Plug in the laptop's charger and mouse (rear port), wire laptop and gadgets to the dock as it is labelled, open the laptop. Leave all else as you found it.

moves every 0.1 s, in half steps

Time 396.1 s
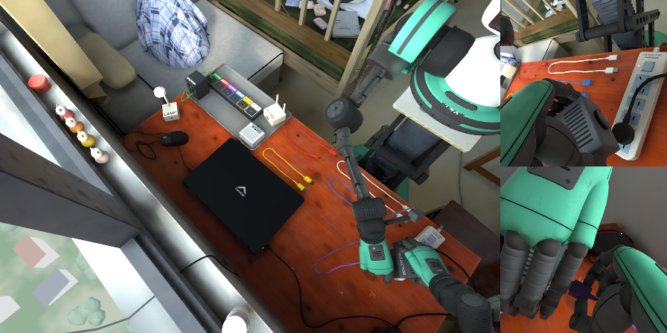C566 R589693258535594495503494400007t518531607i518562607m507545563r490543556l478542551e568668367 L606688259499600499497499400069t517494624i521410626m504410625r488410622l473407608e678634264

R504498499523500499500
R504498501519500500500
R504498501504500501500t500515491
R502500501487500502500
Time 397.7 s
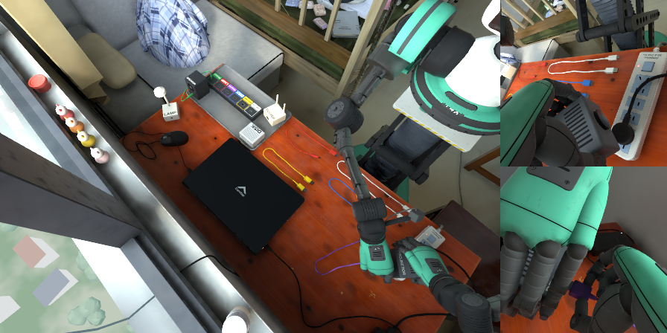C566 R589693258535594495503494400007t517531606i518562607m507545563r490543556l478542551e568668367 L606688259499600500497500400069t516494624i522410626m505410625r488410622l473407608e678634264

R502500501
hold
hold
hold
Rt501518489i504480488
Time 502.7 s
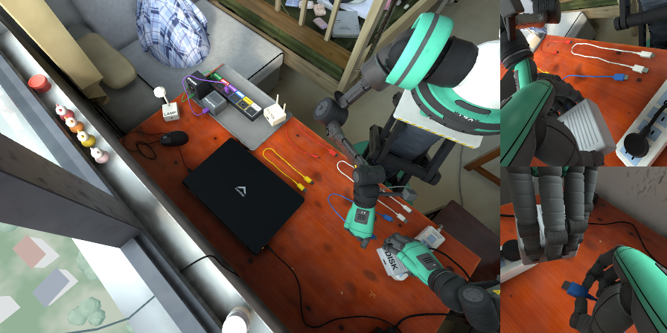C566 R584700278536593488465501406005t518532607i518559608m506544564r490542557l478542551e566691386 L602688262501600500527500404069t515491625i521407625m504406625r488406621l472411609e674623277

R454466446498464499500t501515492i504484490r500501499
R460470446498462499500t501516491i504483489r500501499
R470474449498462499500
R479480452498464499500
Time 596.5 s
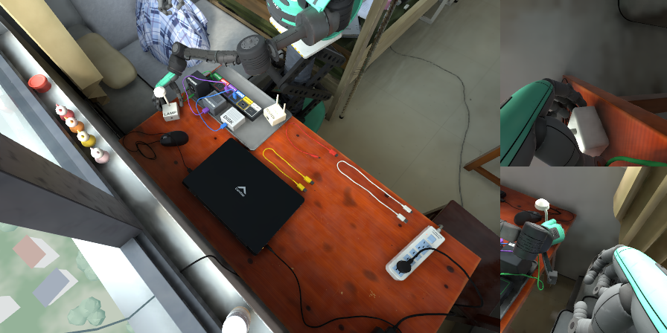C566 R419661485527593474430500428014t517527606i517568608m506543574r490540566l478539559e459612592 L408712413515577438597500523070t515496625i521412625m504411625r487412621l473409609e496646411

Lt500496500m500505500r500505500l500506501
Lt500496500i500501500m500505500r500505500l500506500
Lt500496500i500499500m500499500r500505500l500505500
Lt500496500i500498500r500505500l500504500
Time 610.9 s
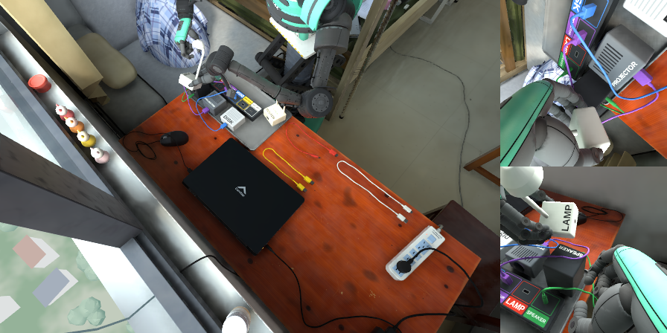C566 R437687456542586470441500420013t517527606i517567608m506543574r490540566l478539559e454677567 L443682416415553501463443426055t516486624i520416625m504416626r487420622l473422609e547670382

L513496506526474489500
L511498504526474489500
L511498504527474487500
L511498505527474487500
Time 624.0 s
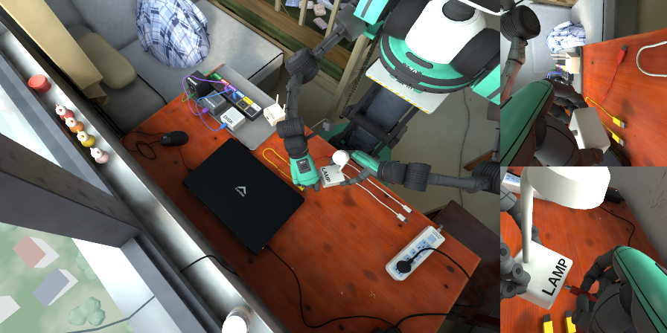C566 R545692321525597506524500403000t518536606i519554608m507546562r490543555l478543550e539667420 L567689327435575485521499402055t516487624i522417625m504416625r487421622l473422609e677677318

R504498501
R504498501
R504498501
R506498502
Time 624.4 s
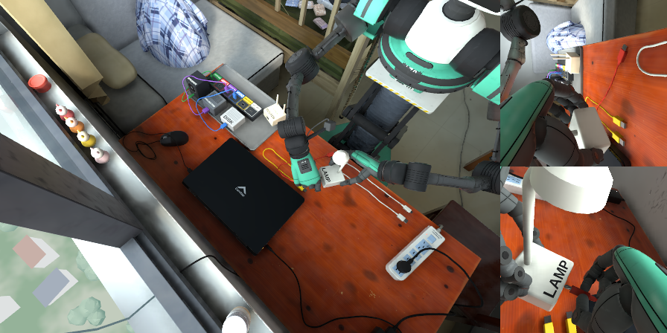C566 R546692321525597506524500403000t518536606i519554608m507546562r490543555l478543550e539667420 L567689327435575485521499402055t516487624i522417625m504416625r487421622l473422609e677677318

R506500502
R506500502
R506498502
R508498502t502517490i504483486
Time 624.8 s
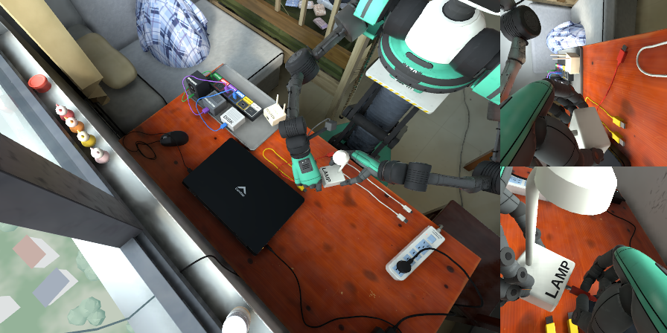C566 R546692321525597506523500403000t518536606i519554608m507546562r490543555l478543550e539668421 L567689327435575485521499402055t516487624i522417625m504416625r487421622l473422609e677677318

R508500502t503520488i505481484
R508500502t503522485i505478481
R508500502t504525483i506476479
R510500501t505527480i507475475
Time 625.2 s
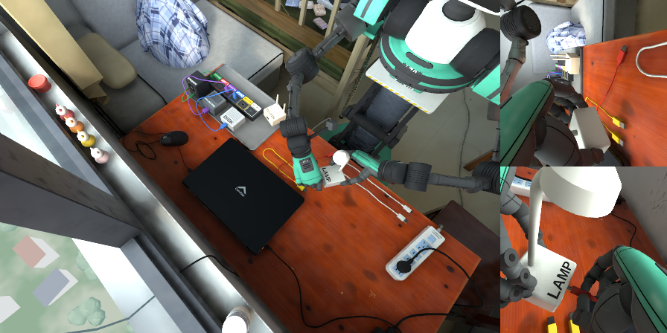C566 R547692321525597506523500403000t517536606i519554608m507546562r490543555l478543550e539668421 L567689327436575485521499402055t516487624i522417625m504416625r487421622l473422609e677677318

R510500501t505528479i507474474l500499500
R510498501
hold
hold
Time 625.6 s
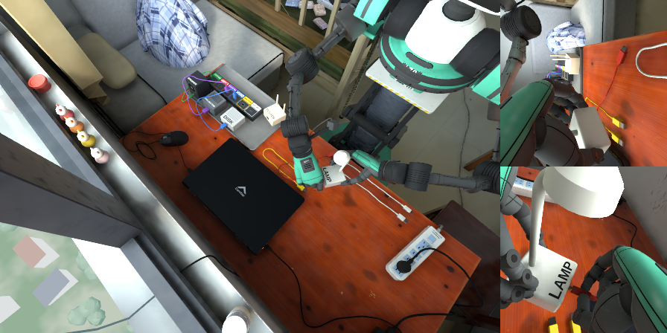C566 R547692321525597506523500403000t517537606i519555608m507546562r490543555l478542550e539668421 L567689327436575485521498402055t517487624i522417625m504417625r487421621l473422609e678677318

R508500502
hold
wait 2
R508498500
R510498501
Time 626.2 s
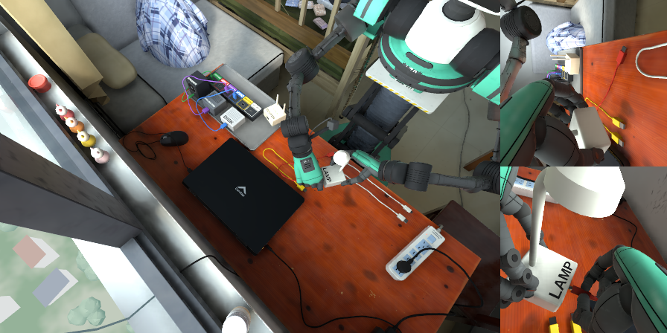C566 R548692321525597506523500403000t517537606i519555608m507546562r490543555l478542550e539668421 L567689327436575485521498402055t517487624i522417625m504417625r487421621l473422609e678677318

R512498502
R514500502
hold
R514500502
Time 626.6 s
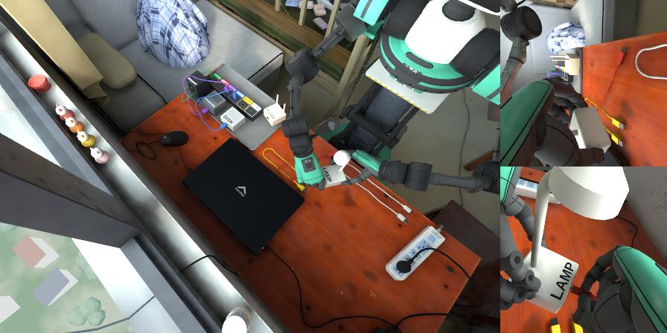C566 R548692322525597506523500403000t516537606i519555608m507546562r490543555l478542550e539669422 L567689327436575485521498402055t517487624i522417625m504417625r488421621l473422609e678677318

R514500502
R514500502
R516498503
R516500503 Lt499443475m501520495
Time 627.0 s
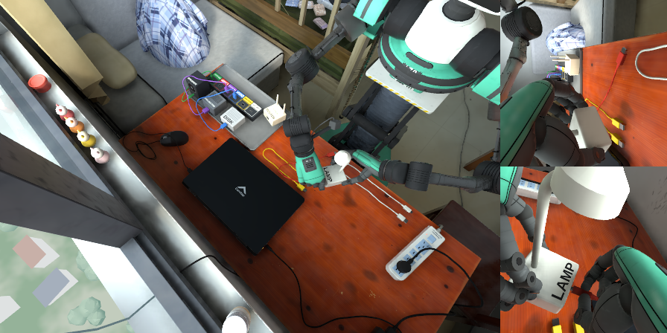C566 R549692322525597506523500403000t516538606i519555608m507546562r490543555l478542550e539669422 L568689328436575486520498402055t518487624i522417625m504417625r488421621l473422609e678677318

R516500503
R516500503t508526480i508472473 L492498498
R514500502
hold
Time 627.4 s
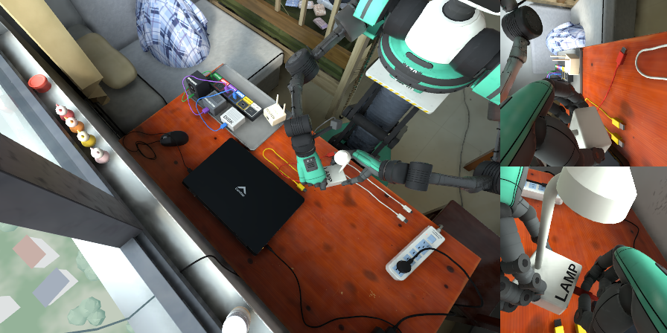C566 R550692322525597506523500403000t516538606i519555608m507546562r490543555l478542550e539669422 L568689328436575485521498402055t518487624i522417625m505417625r488421621l473422609e678677318

hold
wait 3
R502500501t504515491i504483488
R496498499t499500500i500499500
R496498499t500499500i500501500
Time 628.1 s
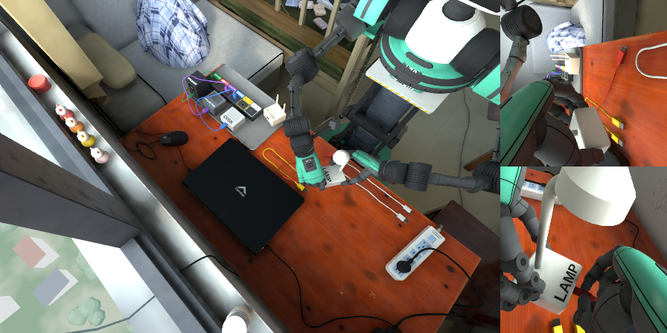C566 R549692322526596506523500403000t516536606i519555609m507546562r490543555l478542550e539669422 L567689327436575485521498402055t516487624i522417625m505416625r488421622l473422609e678677318

Rt500499500i500502500
Rt501499499i500502499
R500500500t501498500i500503500
Rt501492501i499508500m500499504r500498504l501498502
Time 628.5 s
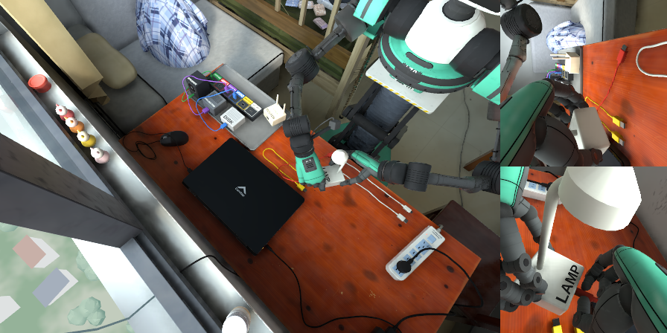C566 R549692322525597506524500403003t516534606i519558608m507546562r490543555l478542550e539669422 L567689327436575485521498402055t515487624i522417625m505416625r487420622l473422609e677677318

Rt501492502i499507500m500499506l501498505
Rt501493500m500500506r500498507
Rt501501500m500500506r500499504 Lt505444476r501510498
R499498502t501503499m500499505l500500504
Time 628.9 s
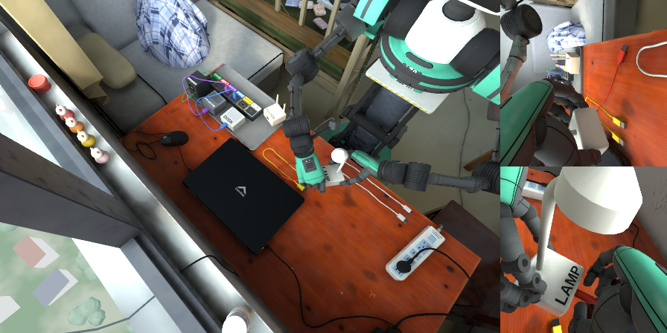C566 R549692322525597506524500403012t517527607i518564608m507545570r490541562l479540555e539669422 L567689327435575485521499402055t513487624i522417625m505416625r488419622l473422609e677677318

Rm500499504r500500502
Rm500499503l500500503
Rr500500502 Lt506443476
Rr500500502
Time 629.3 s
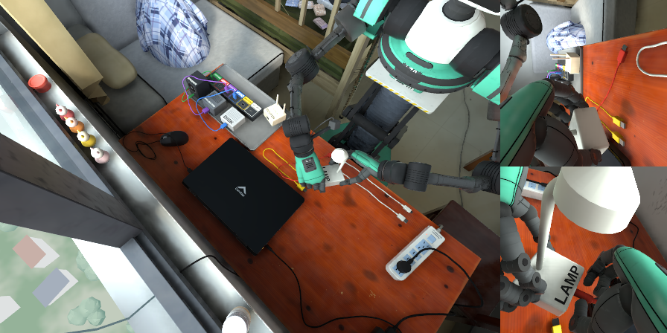C566 R549692322525597506524500403009t518530606i518565608m507543574r490541564l478539559e539669422 L567689327435575485521499402055t514487624i522417625m505416625r488419622l473422609e677677318

Rl501500501
R489494503t499495500i499505500 L505498497t507443475
R469484507 L511498491
R456486528501496496500 L515496484
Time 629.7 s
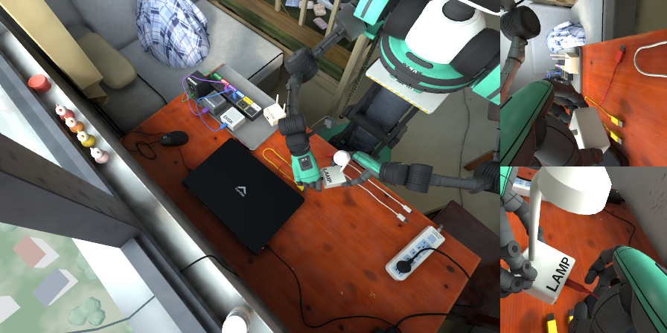C566 R545690323525597506524499403016t517526606i517569608m507543574r490541565l479539560e538668422 L568689326435575485521498402055t516487624i522417625m505416625r488420621l473422609e678677318

R458500560502490492500t500498500 L518496483
R481520580503488490500 L517498484
R517532579503488490500 L517498486
R551540570504490493500e501534565 L512496487
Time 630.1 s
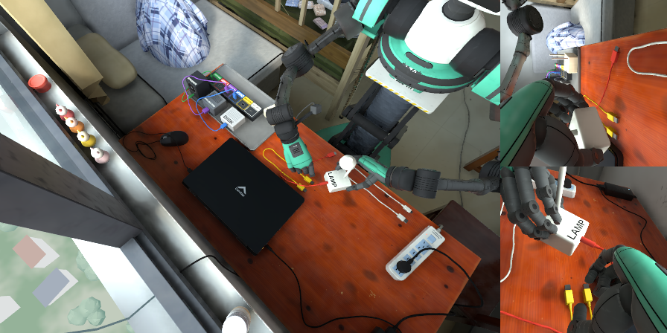C566 R543695338531595510532500405017t517524606i517570608m507543574r490541566l479539560e536671432 L571689323435575485521499402055t516487624i522417625m505416625r488420621l473422609e682676318

R569542561504492495500e508532563
R575542555504494495500e513532560 L503498499
R576542553502494494500
R569538549502494494500
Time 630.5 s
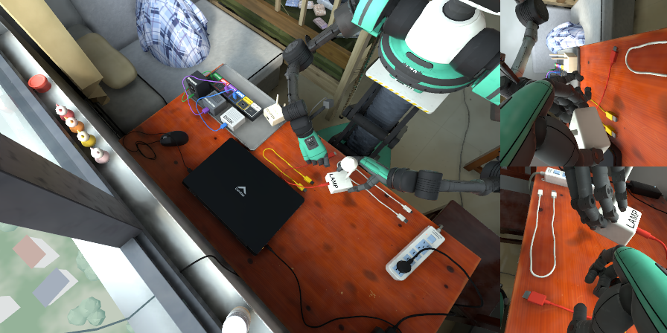C566 R559704350533593513536500407017t517524606i517570608m507543574r490541566l479539560e538678445 L572689322435575485521499402055t516487624i522417625m505416625r488420621l473422609e682676318

R554528536501496496500
R535518523
R516508509501498498500
hold
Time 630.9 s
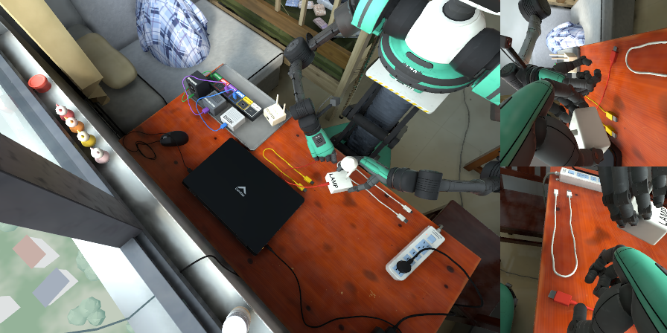C566 R565707354534593514537500407017t517524606i517570608m507543574r490541566l479539560e540681451 L572689322435575485521499402055t516487624i522417625m505416625r488420621l473422609e682676317

hold
hold
R510514507500498500500
R520530510500496500500
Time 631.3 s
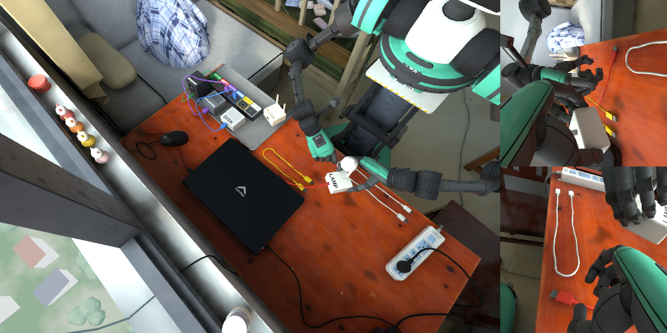C566 R566709355535593514538500408017t517524606i517570608m507543574r490541566l479539560e540681451 L572689322435575485521499402055t516487624i522417625m505416625r488420621l473422609e682676317

R518540510500496500500 Lt506443475
R513540506
R505532504500498500500
R501522503
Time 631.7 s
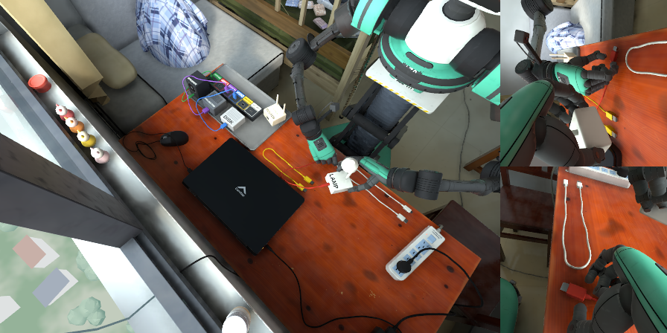C566 R568717356534593515540500408017t517524606i517570608m507543574r490541566l479539560e542684453 L572689322435575485521499402055t518487625i522417625m505417625r488421621l473422609e682676317

R500512500
R500508500
R500506500
hold
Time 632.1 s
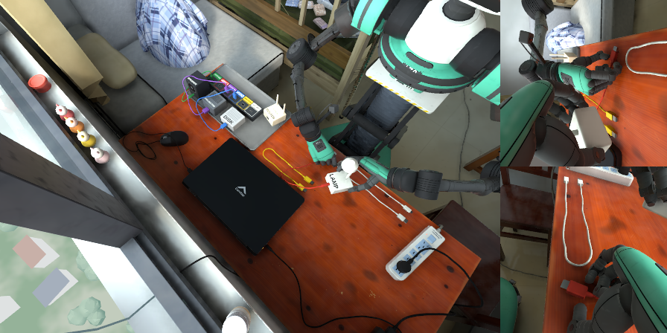C566 R568718356534593515540500408017t517524606i517569608m507543574r490541566l479539560e543684453 L572689322435575485521499402055t518487625i522417625m505417625r488421621l473422609e682676317

hold
R502502501502498501500t500503500i500497500
R502502501504496501500t501505500i501495500
hold
Ri500495500
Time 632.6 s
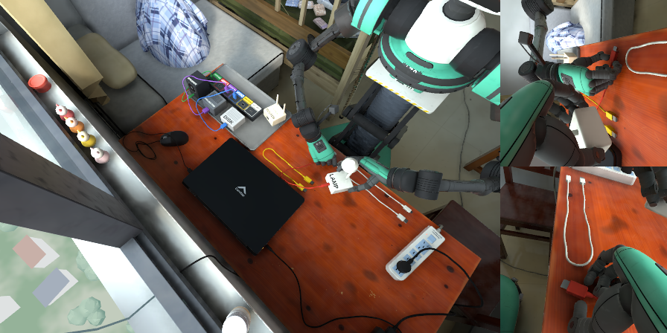C566 R568719356534593517542501409011t518528606i518565607m507543574r490541566l479539560e543684452 L572689322435575485521499402055t518487625i522417625m505417625r488421621l473422609e682676317

R501502503502500501500t500502500i500496500
Ri500496500
Rt500502500i501496500
Rt500503500i501496501
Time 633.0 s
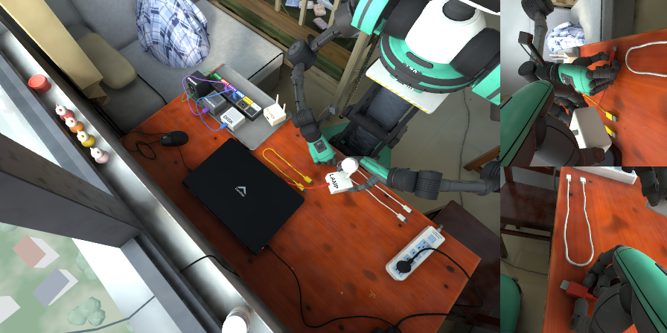C566 R568719356533593517542502409007t518530606i518561607m507543574r490541566l479539560e543684452 L572689322435575485521499402055t518487625i522417625m505417625r488421621l473422609e682676317

Rt500504500i501496501
Rt500502499i500498499 Lt502443475m499520495
Rt501509495i501492495m500500497r500500498l500500498
Rt501515492i502487491r500500497
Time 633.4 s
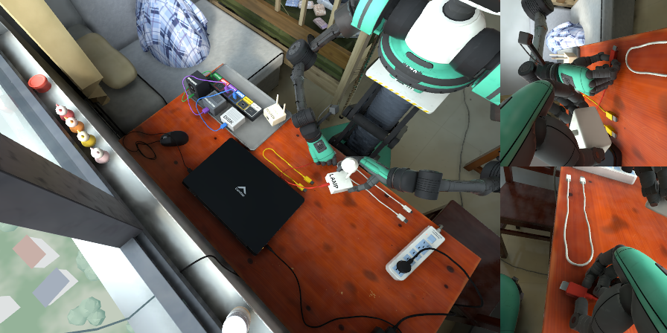C566 R568719356533593517542502409005t518532606i519560607m507543573r490541565l479539559e543684452 L572689322435575485521499402055t518487625i522417625m505417625r488421621l473422609e682676317

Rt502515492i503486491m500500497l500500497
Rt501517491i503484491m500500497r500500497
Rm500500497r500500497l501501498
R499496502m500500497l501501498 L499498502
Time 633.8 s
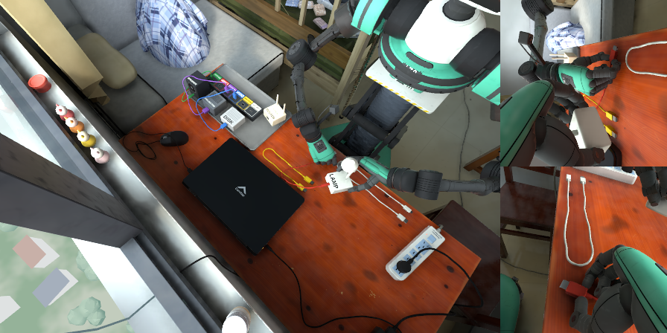C566 R568719356533593517542502409004t518533606i519560607m507543569r490541561l479540556e543684452 L572689322435575485521499402055t517487625i522417625m504417625r488421621l473422609e682676317

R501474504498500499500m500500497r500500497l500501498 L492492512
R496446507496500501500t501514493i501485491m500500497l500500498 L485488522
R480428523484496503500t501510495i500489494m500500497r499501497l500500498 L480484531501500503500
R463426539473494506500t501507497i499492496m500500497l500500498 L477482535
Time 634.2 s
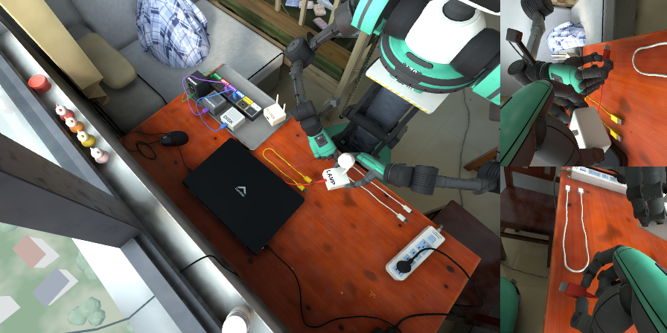C566 R567709358532594513543498410004t517533606i520560608m507544565r490541558l479540553e541682455 L569687326435575485521499402055t517487625i522417625m504417625r488421621l473422609e679676317

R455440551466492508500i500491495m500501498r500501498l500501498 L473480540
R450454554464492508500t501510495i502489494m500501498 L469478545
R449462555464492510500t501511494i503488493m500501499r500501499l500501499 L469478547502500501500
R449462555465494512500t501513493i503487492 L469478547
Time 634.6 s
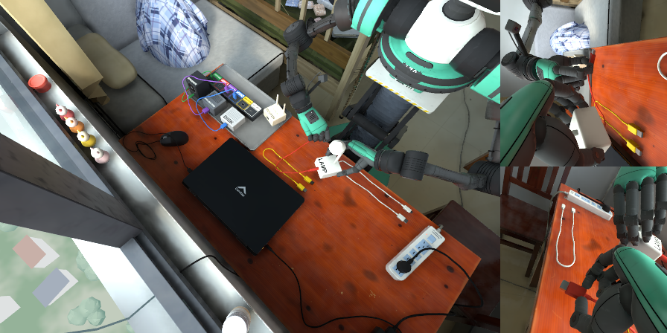C566 R556699368526596490548478415005t518533607i519560608m507545563r490542556l478541552e540676473 L562683334435575486521500402055t517487625i522417625m504417625r488421621l473422609e672677318

R450462554466496517500t501515492i502485490r499501499 L469478547
R450464554467496519500t502516491i501484489 L467476546501498503500
R452466554468498522500 L467476546
R454466553470498522500 L469478547
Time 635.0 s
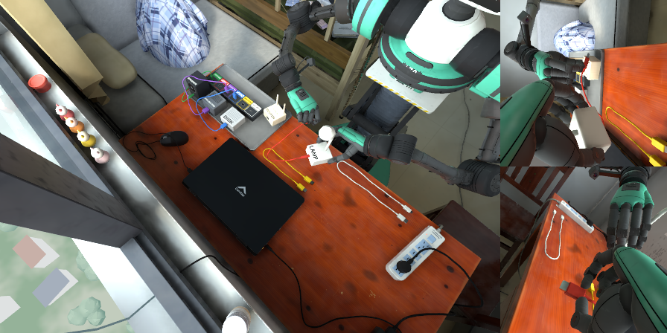C566 R544691378514593466554464424005t518532607i519559608m507545563r490543556l478542551e543669490 L555679344435575486522501402055t517487625i522417625m504417625r488421621l473422609e663677319

R455466551473500525500t502517490 L469478547502500501500
R453466550475500528500t501518489i503485491 L469478547
R455466551476500530500 L467476546
R455468551480502531500t501519488i502487494 L467478546501500503500
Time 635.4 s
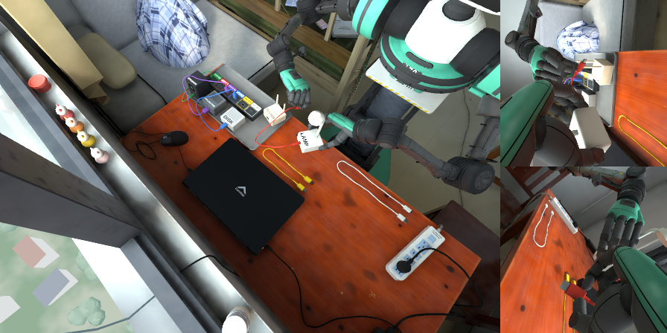C566 R534683388497585448561461431005t519531609i520557605m507545563r490543556l478542551e553670500 L548675353435575487522501402055t517487625i522417625m504417625r488421621l473422609e653676320

R455468549482504532500 L469476547
R456470547483504535500t501520486i500490497 L469476547
R457470545487504536500 L469478547502500501500
R457470545489504536500 L469478547t501443475m501520495
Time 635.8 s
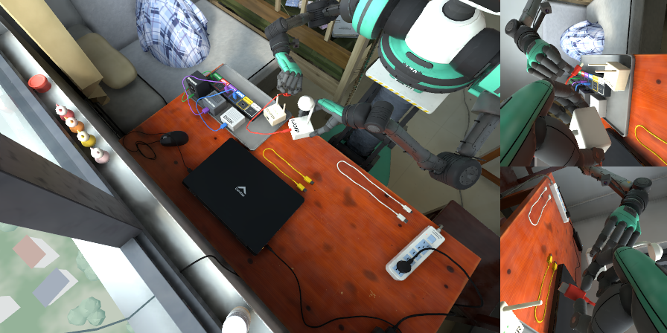C566 R523676397475574438568468434004t517531610i520555605m507545563r490543556l478542551e564676503 L541671363435575487522503403055t517487625i522417625m504417625r488421621l473422609e644674323

R459470544491504537500t503521485e530514505 L467478546501500503500e460478508
R459472544493504537500t503519485i501493498 L467476546501500503500e462460494
R460472542495504536500t503517486i501494499r500501500 L469476547e464454493
R460472540497504537500t502513490i499499502m500501499r500501499l500500499 L469476545501500503500e463466505
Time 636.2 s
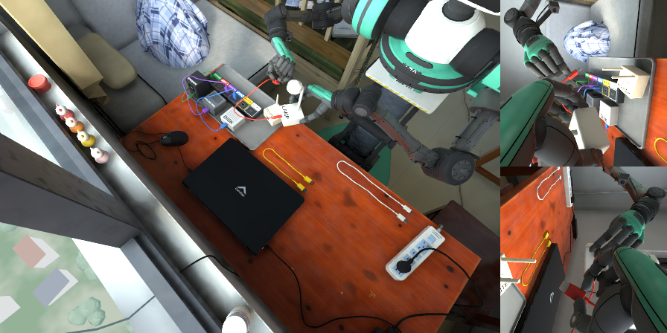C566 R514670406455561435573483434004t518532609i520556605m507545563r490543556l478542551e569679503 L533667373435575488523503403055t515487624i522417625m505416625r488420621l473422609e635667324

R462472541498504539500t502511491 L473480540
R463474539499504537500t501508494i500493497 L479486533
R470478530499504531500t500505497i501490494 L483484526502500501500
R478484523499502523500 L487488521t505443475i498534491
